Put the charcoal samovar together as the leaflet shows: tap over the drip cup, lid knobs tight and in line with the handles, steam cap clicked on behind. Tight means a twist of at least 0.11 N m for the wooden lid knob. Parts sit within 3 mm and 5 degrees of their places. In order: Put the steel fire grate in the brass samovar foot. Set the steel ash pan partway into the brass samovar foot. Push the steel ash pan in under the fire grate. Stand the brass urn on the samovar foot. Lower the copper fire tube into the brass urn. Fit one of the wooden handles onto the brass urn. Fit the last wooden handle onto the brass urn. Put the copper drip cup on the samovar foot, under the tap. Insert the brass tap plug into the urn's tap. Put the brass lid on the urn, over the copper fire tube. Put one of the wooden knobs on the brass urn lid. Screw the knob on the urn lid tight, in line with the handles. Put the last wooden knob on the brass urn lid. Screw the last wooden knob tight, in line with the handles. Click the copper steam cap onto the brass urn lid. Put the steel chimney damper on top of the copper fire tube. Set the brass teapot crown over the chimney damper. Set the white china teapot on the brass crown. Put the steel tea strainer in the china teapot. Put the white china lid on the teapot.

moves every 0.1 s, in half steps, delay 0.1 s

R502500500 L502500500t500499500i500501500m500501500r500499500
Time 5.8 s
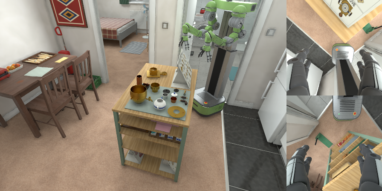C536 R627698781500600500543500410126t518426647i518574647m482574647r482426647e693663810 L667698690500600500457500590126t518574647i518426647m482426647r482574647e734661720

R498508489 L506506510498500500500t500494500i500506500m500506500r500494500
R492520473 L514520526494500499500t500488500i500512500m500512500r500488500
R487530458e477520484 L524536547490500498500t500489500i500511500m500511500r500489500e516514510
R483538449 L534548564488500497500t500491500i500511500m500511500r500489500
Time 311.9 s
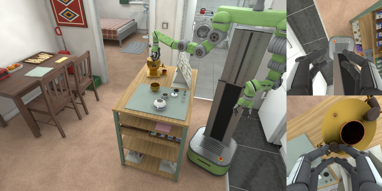C536 R527685659500600500567500574020t519482646i518518646m482506642r482494642e587631609 L677721482500600500422500562040t518528646i518472646m482472646r482528646e744675521

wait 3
R506498499500502500500t500517493i500476490m500488494r500512494
R504498499500506500500t500522490i500470485m500482490r500518490
R505498497500516502500i500470485m500482490
R503496497500528502500t500524490i500469485m500481490r500519490
R501496496500534500500
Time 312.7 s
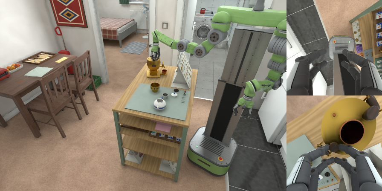C536 R527685659500600500573500569019t518482646i518517646m482505642r482495642e587631609 L677721482500600500422500562040t518528646i518472646m482472646r482528646e744675521

R501496494500536500500
R501498494500536500500i500468483
R501498496500538500500
R501498496500538500500
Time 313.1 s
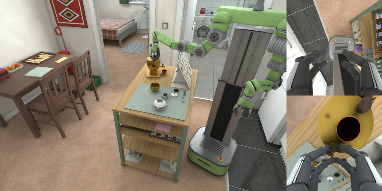C536 R526685658500600500588500548019t518483646i518517646m482505642r482495642e586632609 L677721482500600500422500562040t518528646i518472646m482472646r482528646e744675521

R503498497500534500500
R505498497502522500500
hold
hold
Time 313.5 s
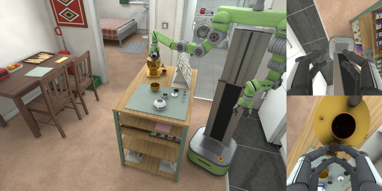C536 R525685658500600500595500531019t518483647i518517646m482505642r482495642e586633609 L677721482500600500422500562040t518528646i518472646m482472646r482528646e744675521

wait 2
Rt501512495i500483493m500490495r500510495
Rt500501500i500499500m500499500r500501500
Rt500499500i500501500m500501500r500499500
Rt500499500i500502500m500501500r500499500
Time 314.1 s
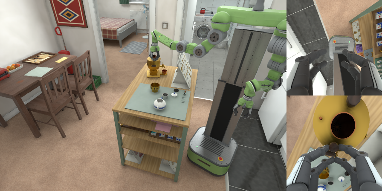C536 R525685658500600500595500530021t518481647i518517646m482506643r482494643e586633608 L677721482500600500422500562040t518528646i518472646m482472646r482528646e744675521

Rt500499499i500502499m500502499r500498499
Rt500499499i500503500m500502500r500498500
Rt500494499i500507500m500512502r500488502
Rt501494499i500505500m500514503r500486503
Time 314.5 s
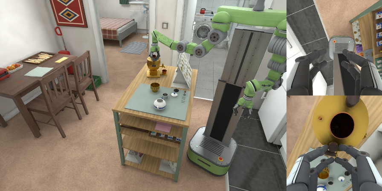C536 R525684658500600500595500530027t518478647i518521646m482509643r482491643e586633608 L677721482500600500422500562040t518528646i518472646m482472646r482528646e744675521

Rt501497500i500503500m500513503r500487503
Rt501501501
Rm500504501r500496501
Rt500501500
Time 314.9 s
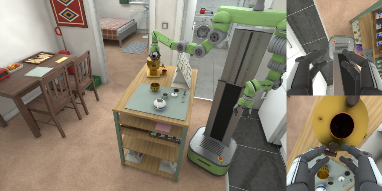C536 R525684658500600500595500530035t519474647i518525646m482522646r482478646e586633608 L677721482500600500422500562040t518528646i518472646m482472646r482528646e744675521

hold
Rm500501500
Rr500499500
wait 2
R504498501t500501500
R501498502t500504499i500495499m500495499r500505499
Rt500502500i500499500m500498500r500502500
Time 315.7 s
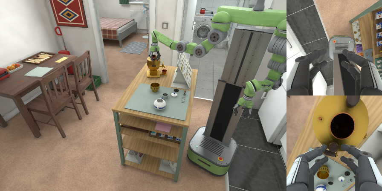C536 R525684658500600500595500530033t519475647i518524646m482525646r482475646e586633609 L677721482500600500422500562040t518528646i518472646m482472646r482528646e744675521

Rt500504500i500497500m500496500r500504500
Rt500504501i500497501m500497501r500503501
Rt500504501m500496501r500504501
Rt500505500i500496500m500496500r500504500
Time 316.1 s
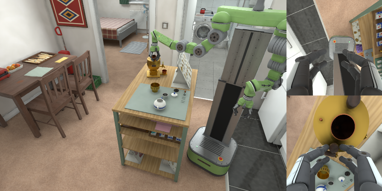C536 R525684659500600500595500530024t519480647i518520646m482520647r482480647e585632609 L677721482500600500422500562040t518528646i518472646m482472646r482528646e744675521

Rt500500499i500495500m500496500r500504500
Rt500505498i500495498m500495498r500505498
Rt500509497i500490496m500490496r500510496
Rt500512496i500486495m500487495r500512495
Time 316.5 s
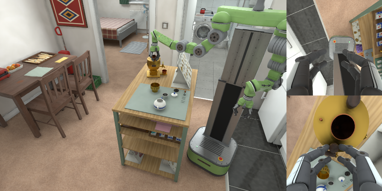C536 R525684659500600500595500530021t519481647i518518646m482515646r482485646e585632609 L677721482500600500422500562040t518528646i518472646m482472646r482528646e744675521

hold
Rt500512496i500485495m500494498r500507498
Ri500484494m500496498
Rr500505498
hold
R509498498500498500500t500511496i500486495m500497499r500503499
hold
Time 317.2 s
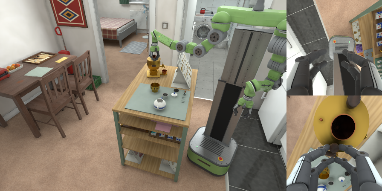C536 R525684659500600500595500530020t519483647i518518646m482506643r482494643e585632609 L677721482500600500422500562040t518528646i518472646m482472646r482528646e744675521

R509498498500496500500t500510496i500487495m500498499r500501499
R511498498500494500500t500510497i500488496m500499500
Rt500509497r500501500
R509498496500496500500r500501500
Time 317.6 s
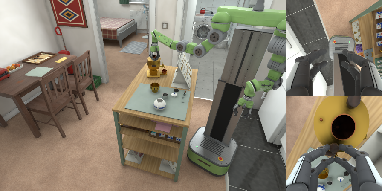C536 R525684658500600500594500533020t519482647i518518646m482507643r482493643e586632609 L677721482500600500422500562040t518528646i518472646m482472646r482528646e744675521

R509498498
Ri500489497m500500499
Rt500508497i500490497r500499500
Rm500501500
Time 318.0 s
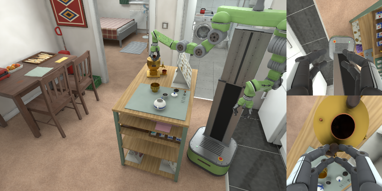C536 R525684658500600500594500535020t519482647i518518647m482507643r482492643e586633609 L677721482500600500422500562040t518528646i518472646m482472646r482528646e744675521

hold
Rt500509497i500489496m500499500r500501500
Ri500488495m500498499r500502499
Rt500510496
Rt500507498i500491497m500499500
Rt500503499i500497499r500500501
Rt500499500i500501500m500501500r500499500
Rt500499500i500501500m500502500r500498500
Rt500498500i500502500m500503500r500497500
Ri500503500m500503500r500497500
Rt500495499i500506500m500509501r500491501
Rt500495499m500512502r500488502
Rt500497500i500503500m500511503r500489503
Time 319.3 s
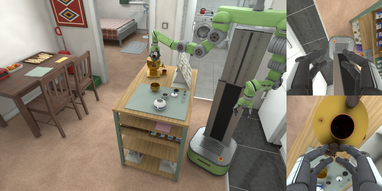C536 R526684658500600500594500534028t519478647i518522647m482512643r482488644e586632609 L677721482500600500422500562040t518528646i518472646m482472646r482528646e744675521

Rm500508502r500492502
R505496497
R505482497m500503501
R505468495500502502500t500503500i500497500m500499501r500501501
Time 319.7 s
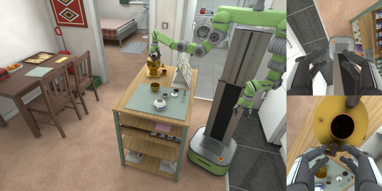C536 R526684658500600500594500534034t519475647i518525647m482523646r482476646e586632608 L677721482500600500422500562040t518528646i518472646m482472646r482528646e744675521

R507470479498508501500t500504499i500496499m500497500r500504500
R511482455496516499500t500508497i500490497m500490497r500510497
R509490426496528499500t500501500i500499500m500499500r500501500
R509496403494538499500t500498501
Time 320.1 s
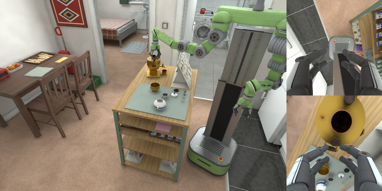C536 R526679652500600499596501527022t519481645i518519645m482518645r482482645e588633604 L677721482500600500422500562040t518528646i518472646m482472646r482528646e744675521

R510500389492544498500
R511502387492548498500e513520446
R511502385492548498500r500499500e517510445 Le493502488
R511502385492548500500e520504443 Le491506487
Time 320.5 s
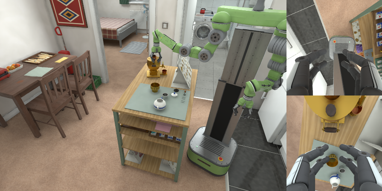C536 R527679630499600496600501495028t519478647i518522646m482521646r482479647e593637592 L677721482500600500422500562040t518528646i518472646m482472646r482528646e744674521

R511504385492548500500e523504446 Le491512487
R509504385492548500500e522512450
R510504383491548502500e522520452
R510504383491548502500e521524454
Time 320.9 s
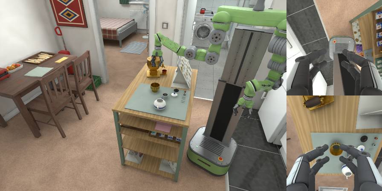C536 R528679610496600493594501467028t519478647i518522646m482521647r482478647e599639583 L677721482500600500422500562040t518528646i518472646m482472646r482528646e744675521

R509504385491546502500e518526457
R509504385493546502500 Le492502490
R509504385493546502500
R511504387495546503500
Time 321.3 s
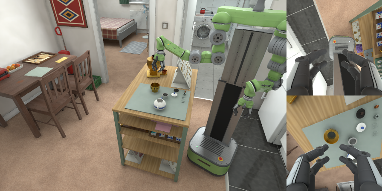C536 R528680586491599491578501438028t519478647i518522646m482521647r482478647e606644573 L677721482500600500422500562040t518528646i518472646m482472646r482528646e744676520

R510506399495542503500e506528468
R508502416495534503500
R507500438496524501500
R506500456496518501500
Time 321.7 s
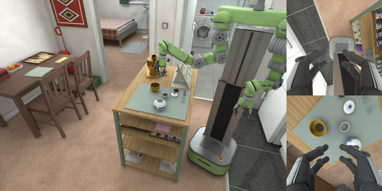C536 R529680565486599492556501417028t519478647i518522646m482521647r482478647e611650566 L677721482500600500422500562040t518528646i518472646m482472646r482528646e744675520

R505500479
R504500493
hold
R504500501500500500500
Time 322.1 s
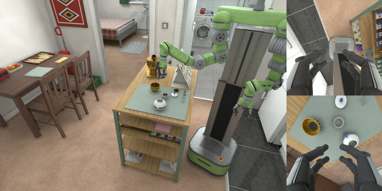C536 R529681559485598491550500413028t519478647i518522646m482521647r482478647e611651565 L677721482500600500422500562040t518528646i518472646m482472646r482528646e744675520

hold
B494498497
B484493493
B472488487
B461484482
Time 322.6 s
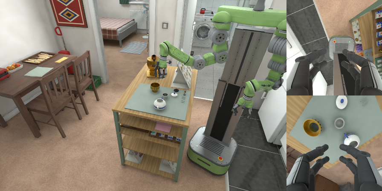C536 R530681562485599492549501413028t519478647i518522646m482521647r482478647e612651568 L677721484500600501422500563040t518528646i518472646m482472646r482528646e745675523

B451481477
B444478474
B439476472
B437475471
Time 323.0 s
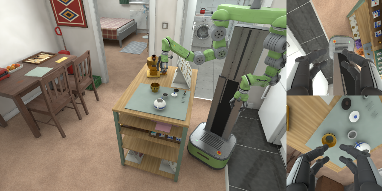C536 R537681593484598493543500410028t519478647i518522646m482521647r482478647e619651592 L679721505500600500426500568040t518528646i518472646m482472646r482528646e750675538

B437475470
B440476471
B444478474
B451481477
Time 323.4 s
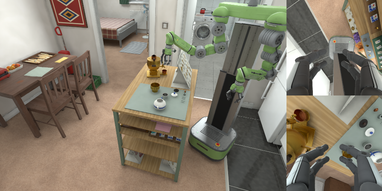C536 R551681635484598494535500406028t519478647i518522646m482521647r482478647e634651630 L685721535500600500433500574040t518528646i518472646m482472646r482528646e758675564

B461484481
B472488486
B484492493
hold
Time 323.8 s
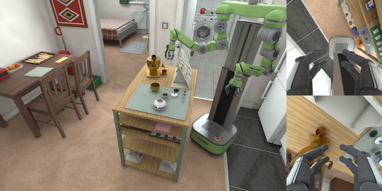C536 R562680657483598494530500405028t519478647i518522646m482521647r482478647e641651644 L690721551499600500436500577040t518528646i518472646m482472646r482528646e761675573

hold
hold
hold
hold
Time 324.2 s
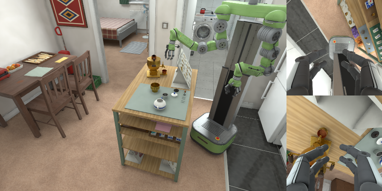C536 R560681657484599495530500405028t519478647i518522646m482521647r482478647e640651646 L688721550500600500437500577040t518528646i518472646m482472646r482528646e761676574

hold
hold
hold
hold
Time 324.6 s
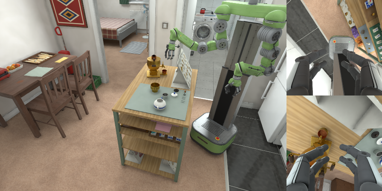C536 R561681658483598495530500405028t519478647i518522646m482521647r482478647e641651646 L689721552500600500437500577040t518528646i518472646m482472646r482528646e762675574

R495510478502510499500
R487524460504522499500
R478540439507536498500
R469550425509544496500
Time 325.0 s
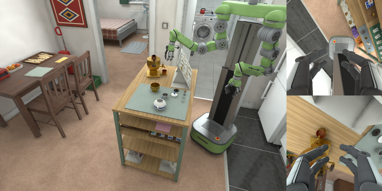C536 R559684653484599499520502402028t519478647i518522646m482521647r482478647e639655643 L689721551500600500437500577040t518528646i518472646m482472646r482528646e762675574

R467556414509548496500
R469558408507550496500
R475558408507550496500
R485556406507550498500
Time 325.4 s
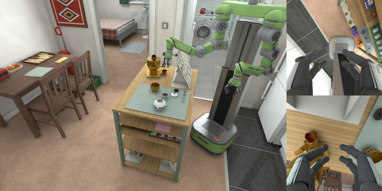C536 R553695638489599508490507401028t519478647i518522646m482522647r482478647e633658638 L689721551500600500437500577040t518528646i518472646m482472646r482528646e762675574

R502554408506546501500
R519548412505544503500
R537544414506540508500
R552540414506540510500
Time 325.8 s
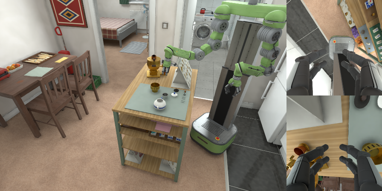C536 R551706619494598517458513410028t519478647i518522646m482522647r482478647e629661629 L689721551500600500437500577040t518528646i518472646m482472646r482528646e762675574

R566538415504538511500
R574534421503536513500
R583534429503536515500
R588532433503534515500
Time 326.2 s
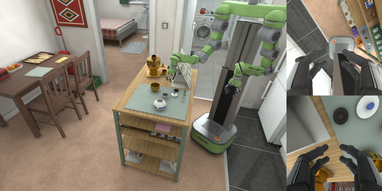C536 R563714602492597523435512425028t519478647i518522646m482522647r482478647e636667624 L689721551500600500437500577040t518528646i518472646m482472646r482528646e762675574

R593532440503534515500
R593530448503532515500
R587526463501528513500
R578522475502522511500
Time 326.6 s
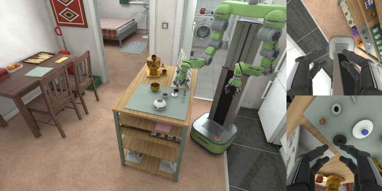C536 R583721589486595528416504445028t519478647i518522646m482522647r482478647e650673623 L689721551500600500437500577040t518528646i518472646m482472646r482528646e762675574

R561516486502516509500
R543510492501510504500
R523504497500506502500
hold
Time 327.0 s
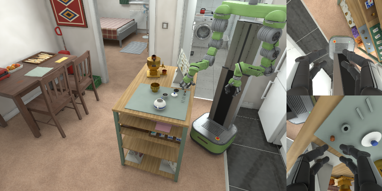C536 R594724586484594531411500454028t519478647i518522646m482522647r482478647e655675625 L689721551500600500437500577040t518528646i518472646m482472646r482528646e762675574

hold
hold
hold
hold
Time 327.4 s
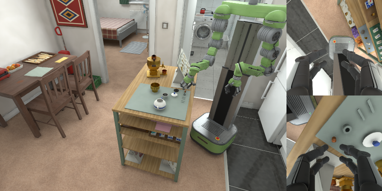C536 R594724586484594530411500455028t519478647i518522646m482522647r482478647e655675625 L689721551500600500437500577040t518528646i518472646m482472646r482528646e762675574

hold
R501500502
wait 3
R504516499
R504534499t500503500i500498500m500497500r500503500
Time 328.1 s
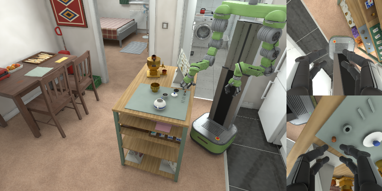C536 R594725586484594530411500455028t519478647i518522646m482522647r482478647e655675625 L689721551500600500437500577040t518528646i518472646m482472646r482528646e762675574

R502540500t500505500i500496500m500495500r500505500
R502530500t500505500i500496500
R504516501t500505500i500496500m500495500r500505500
Rt500505500i500496500m500495500r500505500
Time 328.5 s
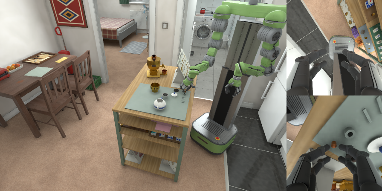C536 R594732586485594531411500455019t519483647i518518646m482517647r482482647e655677626 L689721551500600500437500577040t518528646i518472646m482472646r482528646e762675574

R504500501t500505500i500496500m500495500r500505500
Rt500505500i500496500m500495500r500505500
Rt500501500i500501500m500495500r500505500
Ri500501500m500495500r500505500
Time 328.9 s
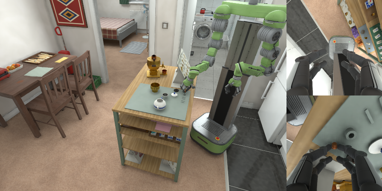C536 R594732586484594530411500455013t519487647i518515647m482512647r482488647e655677626 L689721551500600500437500577040t518528646i518472646m482472646r482528646e762675574

Rt500500499m500495500r500505500
Rm500495500r500505500
Rt500505498i500495498m500497498r500503498
Rt500508498i500490497m500492496r500508496
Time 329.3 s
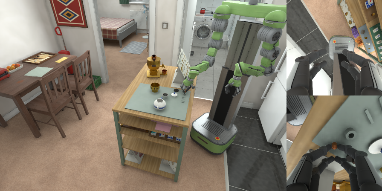C536 R594732586485594530411500455012t519487646i518515646m482506646r482493646e655677626 L689721551500600500437500577040t518528646i518472646m482472646r482528646e762675574

Rt500507498i500492498m500494497r500506497
Ri500493498m500494497r500506497
Ri500493497
Ri500492497
R500496500t500507497m500493497r500507497
R494482501500498500500
